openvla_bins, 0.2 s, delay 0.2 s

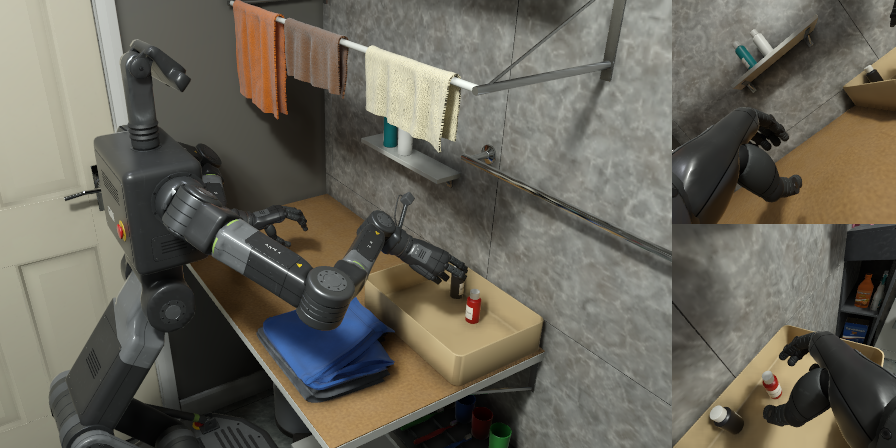R 274 105 1581, 51 37 78, 72 32 -62, 66, tips 15 6 125, 24 87 126, 6 87 125, -10 40 66, -21 39 59. L -115 31 1839, 63 54 56, -69 72 7, 50, tips 15 -14 124, 21 -79 125, 4 -80 125, -13 -80 122, -27 -82 109. Base. Camera 1806, -1 -89 -46

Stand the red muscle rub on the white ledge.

140 146 131 124 131 131 175 128 128 128 128 128 128 128 128 128 128 128 128 128 128 128 128 128 128 128 128 128 134 128 128 128 128 128 128 128 128 128 128 128 128 128 128 128 128 128 128
